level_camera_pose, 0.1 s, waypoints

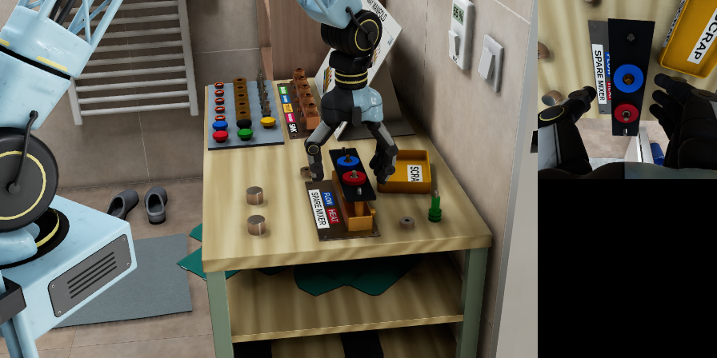R 125 637 1205, 0 100 0, 100 0 7, 97, tips 0 -66 176, 30 52 178, 0 55 178, -30 54 178. Camera 724, -3 47 88, 100 6 0
R531659551500600500600500507097t500500500i500500500m500500500r500500500

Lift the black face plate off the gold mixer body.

R531659551500600501600500507076t500513500i500492500m500492500r500492500
